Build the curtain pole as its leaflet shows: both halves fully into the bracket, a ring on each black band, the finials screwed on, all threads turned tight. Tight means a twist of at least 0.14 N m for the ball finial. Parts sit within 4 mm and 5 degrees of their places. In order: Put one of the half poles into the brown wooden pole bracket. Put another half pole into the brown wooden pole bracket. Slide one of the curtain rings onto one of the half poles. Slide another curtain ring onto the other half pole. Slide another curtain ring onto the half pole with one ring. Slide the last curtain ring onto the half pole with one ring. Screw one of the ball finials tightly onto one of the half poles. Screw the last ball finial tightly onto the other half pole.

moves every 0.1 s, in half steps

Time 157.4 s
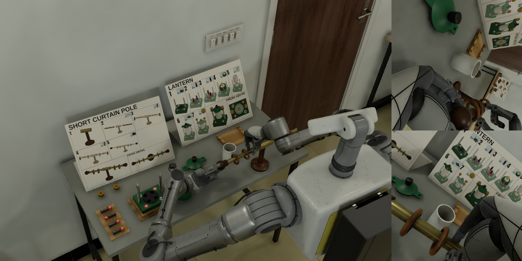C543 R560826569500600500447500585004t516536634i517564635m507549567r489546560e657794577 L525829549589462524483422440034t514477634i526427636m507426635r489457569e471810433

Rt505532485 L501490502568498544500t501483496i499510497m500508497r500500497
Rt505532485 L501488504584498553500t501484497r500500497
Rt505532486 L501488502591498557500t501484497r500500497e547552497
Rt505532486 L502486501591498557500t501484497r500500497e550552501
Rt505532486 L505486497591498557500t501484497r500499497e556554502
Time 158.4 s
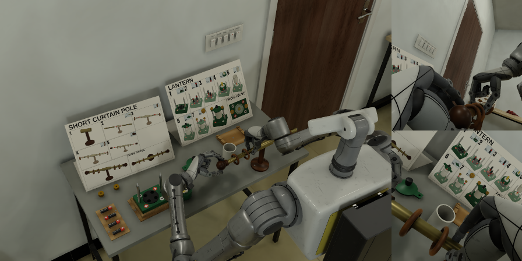C543 R560826569500600500447500585004t516536634i517564635m507549567r489546560e657794577 L526827548591534524498561421033t514476634i526427635m507426635r489455561e496834433

Rt505532485 L509494490593500558500t500484496r499498499e551530524
Rt505532485 L509498490593500558500t500484496e547526525
Rt505532485 L509500490593500558500t500484496e541522525
Rt505532485 L509502490593500558500t500483496m500508498
Rt505532485 L509502490591500559500t500483497
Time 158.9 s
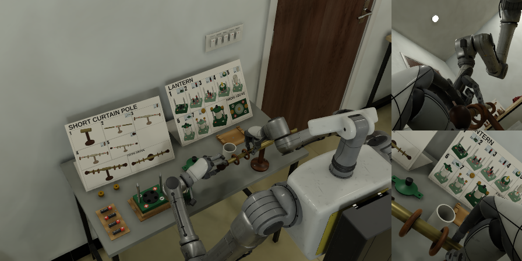C543 R560826569500600500447500585004t516536634i517564635m507549567r489546560e656794577 L527827547569541559456589489033t514476634i526427635m507426635r488453560e509841437

Rt505532486 L507504492590498556500t500483497
Rt505533485 L506506494582500552500t500483496i499509498
Rt505532485 L506506495570500546500t500483496
Rt505532485 L505502497552500535500t500483496
Rt505533485 L504502499535500523500t500484496
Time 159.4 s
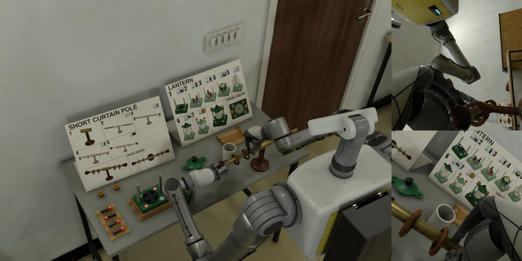C543 R560826569500600500447500585004t516536634i517564635m507549567r489546560e656794577 L527828547554519582424553538033t514476634i526427635m507426635r488453560e515843440

Rt505532485 L502500499517502512500t500483496
Rt505532486 Lt500483496
Rt505532486 Lt500483496
Rt505532486 L502498499500500500500t500483496
Rt505532485 Lt500487498i499507499m500506498
Rt505532485 L502498499498500499500t500496499i500502499m500502499
Rt505532486 L502498499493500496500t500501500i500499500m500499500
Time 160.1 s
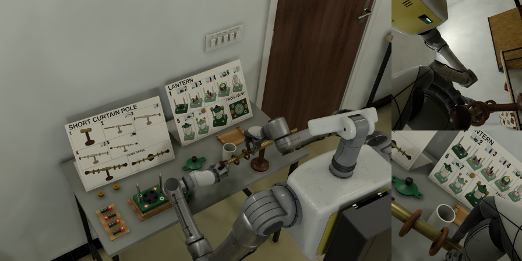C543 R560826569500600500447500585004t516536634i517564635m507549567r489546560e656794577 L527828547554515583422546542034t514477634i527427635m507426635r488453560e515843441

Rt505532486 L502498499481500488500
Rt505532486 L502496499463502478500i500499500m500499500
Rt505532486 L499492502437502460500t500500499i500499500m500499500
Rt505532486 L499488504416502445500t500502500i500497500m500497500
Rt505532486 L496488505404502437500t499505500i500493500m500493500r500502503e467486484
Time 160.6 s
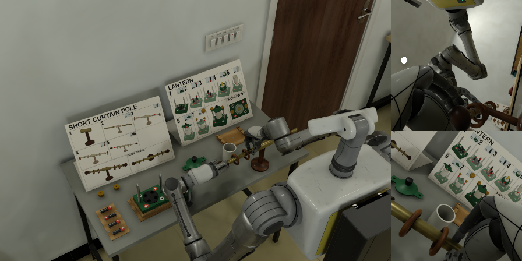C543 R560826569500600500447500585004t516536634i517564635m507549567r489546560e656794577 L527828547561533572439578516038t514479633i527425635m507424635r488453560e512842439

Rt505532486 L496492507402502437500i499494500m500494500r501503507e460482482
Rt505532486 L495494509402502437500t500502500r501503507e459480483
L495496509400502436500t500499500r501502507
L495498509400500436500t500498500r500500505
L495500509401500439500t500498500
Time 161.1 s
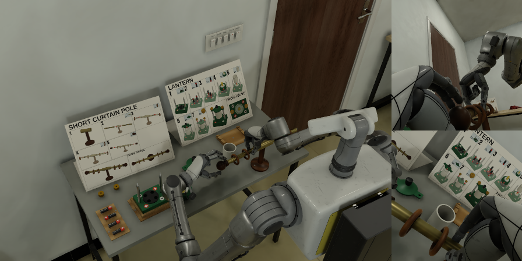C543 R560826569500600500447500585004t516536634i517564635m507549567r489546560e656794577 L526827548585540533487578439047t513482634i526419635m507418635r490457569e501837435

L498502508401500439500r500500502
L498506508402500437500
L498508506402500437500e436452489
L499510504401502439500
L499510502401502439500
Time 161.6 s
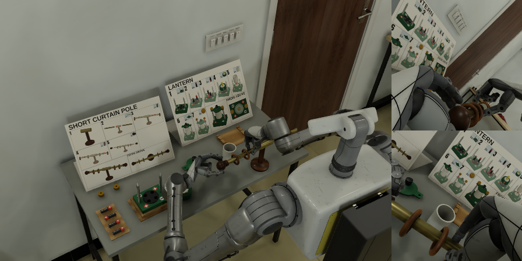C543 R560826569500600500447500585004t516536634i517564635m507549567r489546560e656794577 L526828549600504509509501400046t513481634i526419635m507418635r490457571e486826431

L502510499400502438500
L503508497400502438500
L504508495400502438500e447440511
L506508494401502439500e452442515
L506506494403502439500e457446518
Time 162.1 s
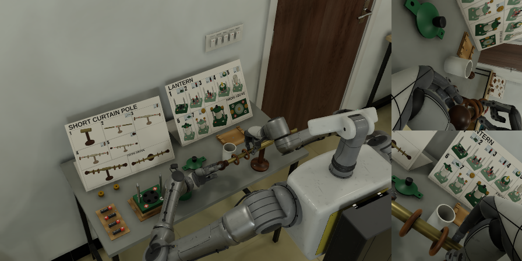C543 R560826569500600500447500585004t516536634i517564635m507549567r489546560e657794577 L526829548589462523484424437046t513481634i526419635m507418635r490457571e472812432

L506504494414502447500
L506502494428502455500
L506500494447502467500
L506498495465502479500
L503498497482502490500
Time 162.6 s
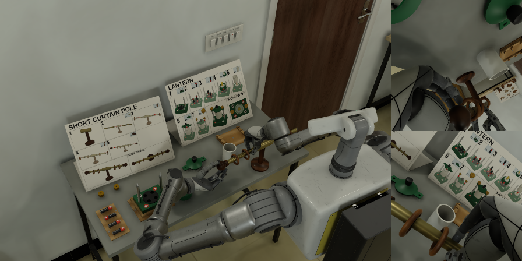C543 R560826569500600500447500585004t516536634i517564635m507549567r489546560e656794577 L526829548573453549452413487046t513481634i526419635m507418635r490457571e467804435

hold
hold
hold
Lt500497500i500503500m500504500
Lt501496500i500505500m500505500
L504498501502502501500t501496500m500505500
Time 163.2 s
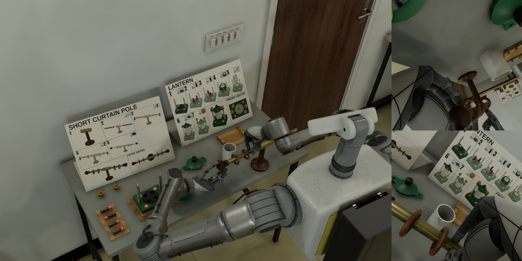C543 R560826569500600500447500585004t516536634i517564635m507549567r489546560e656794577 L526829548573453550451413490041t514479634i526421635m507421635r490457571e466803435

Lt501496500i500505500m500505500
L502498501503500503500t500501500i500505500m500505500
L502498499505500504500i500505500m500505500
L502498499508500507500i500502500m500500499
L502498501515500511500t501492499m500502499r500500499
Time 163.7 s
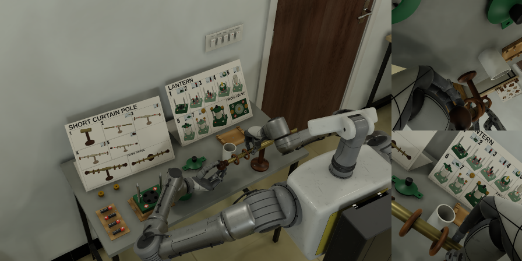C543 R560826569500600500447500585004t516536634i517564635m507549567r489546560e656794577 L526829548575453547453413487037t514479634i526427636m507426636r490457571e467804435

L499496504533500521500t501484498i499504499m500505498r500500497
L501496504551500532500t502480496i499507498m499508498
L500494506570498544500t501483496i499509497r500500497
L500492506584496553500t501483496i499510497m500510497r500500497
L500490506591496557500t501483496r500500497e535544490
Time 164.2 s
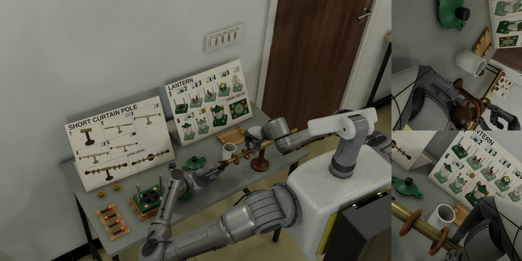C543 R560826569500600500447500585004t516536634i517564635m507549567r489546560e657794577 L526829549588460525480420443033t514476634i526427635m506426635r490457567e472811433

L501488504591496557500t501483496r500500497
L501486504591496557500t501482496r500500497
L502488501591496557500t501482496r500499497
L504486499593498559500t501482496r500499497
L505488497593498558500t501482496
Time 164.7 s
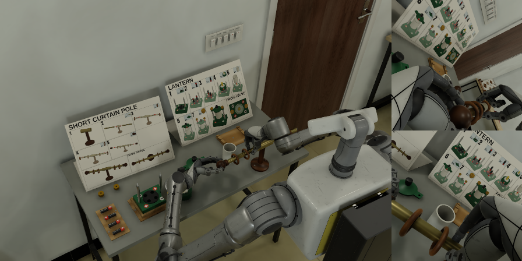C543 R560826569500600500447500585004t516536634i517564635m507549567r489546560e657794577 L526828549600498508508486401033t514476634i526427635m507426635r490456563e483823431

L506488495591498557500t501482496r500499498e558550509
L506490494591498557500t501482496e557544511
L506488494593498558500t501485497i499508499m499508498r499498499e556540517
L509492492593498558500t501483496i499509498
L509494490591498557500t501482496m499509497
